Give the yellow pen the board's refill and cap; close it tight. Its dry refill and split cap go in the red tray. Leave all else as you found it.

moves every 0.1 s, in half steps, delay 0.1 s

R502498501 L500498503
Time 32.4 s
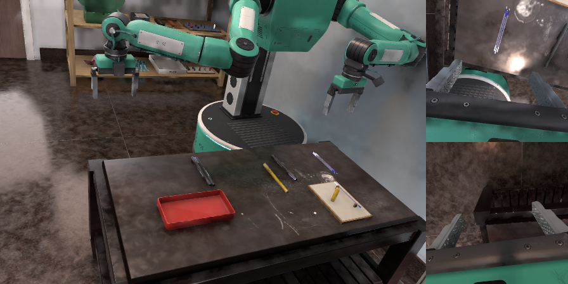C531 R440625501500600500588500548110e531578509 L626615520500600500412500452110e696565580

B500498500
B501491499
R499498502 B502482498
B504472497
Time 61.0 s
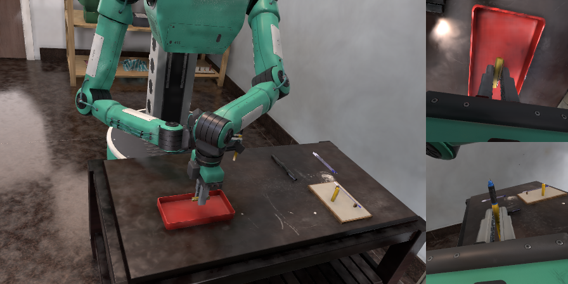C531 R543633482597500524524500403009e415643525 L517655426500600500539500408012e560596509

L502526501500500500510
L502512501500500500509
hold
hold
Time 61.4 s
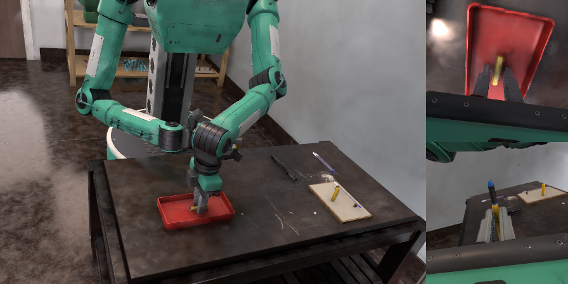C531 R543633482597500524524500403009e415643525 L517660426500600500539500408021e558597509

hold
L502498501
hold
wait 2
L500486503
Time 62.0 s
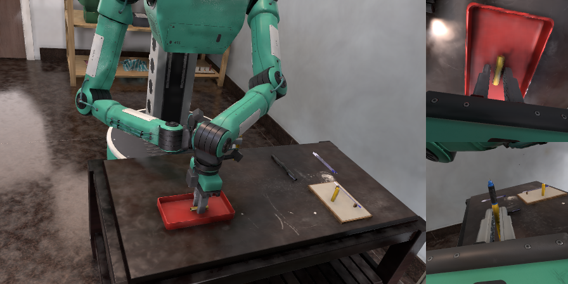C531 R543633482597500524524500403009e415643525 L517660426500600500539500408021e558597509

L500470503
L503442503e511492496
L509420505
L528406519
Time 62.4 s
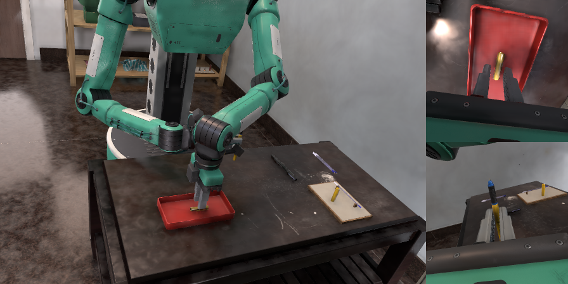C531 R543633482597500524524500403009e415643525 L518654426500600500539500408021e560597509

L551402533
L570408545
L577416551502506501500e598482518
L575426560502526501500e611466522
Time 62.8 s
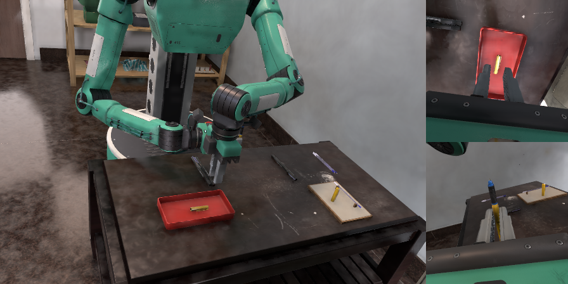C531 R543633482597500524524500403009e415643525 L527635432500600499539499408021e574595511

L567436566501546498500e616442521
L552454566501560498500e601442524
R499498502 L537468561503570500500e583444524
L525480556503574500500e564452521
